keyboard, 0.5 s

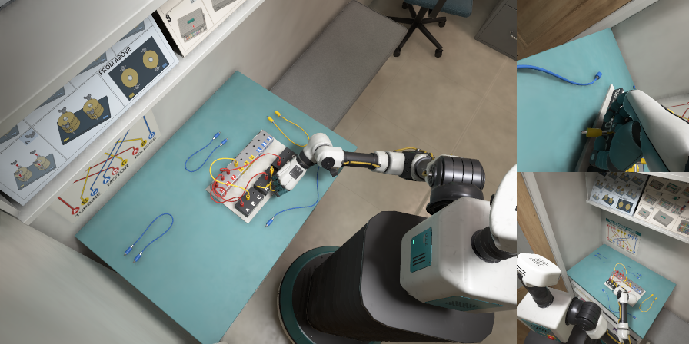R 137 1247 503, -42 90 11, -50 -13 -86, 14, tips 17 27 106, 17 67 107, 6 43 74, -10 40 66, -22 39 59. Base. Camera 1272, 5 91 41, 100 -5 0

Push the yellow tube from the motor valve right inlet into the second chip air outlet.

> a3 f9 w2 x1
